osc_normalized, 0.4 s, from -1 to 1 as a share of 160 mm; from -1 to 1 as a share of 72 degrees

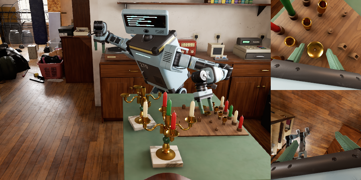R 320 -388 234, 0 0 -100, 0 -100 0, 110. L 205 637 44, 6 45 -89, 99 -14 0, 66. Base. Camera 1362 1376 702, -58 -72 -38, -78 63 1

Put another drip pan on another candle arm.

[0.000, 0.000, 0.000, 0.000, 0.000, 0.000, -1.00, -0.005, 0.000, -0.067, 0.000, 0.000, 0.000, 0.54, 0.000, 0.000, 0.000]
